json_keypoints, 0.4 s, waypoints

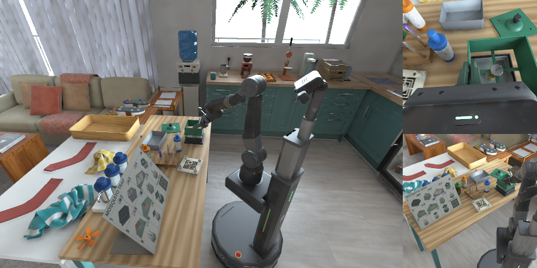R 532 106 133, 54 51 -67, 68 -73 -1, 4. Base. Camera -425 845 876, 64 -55 -55, -65 -76 0
{"arm": {"points": [467.8, 44.5, 213.7, 524.1, 114.3, 133.2, 540.4, 97.0, 133.0]}, "base": [0.0, 0.0, 0.000]}

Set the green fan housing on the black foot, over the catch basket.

{"arm": {"points": [474.9, 46.0, 206.7, 527.9, 114.6, 122.8, 544.0, 97.1, 122.1]}}
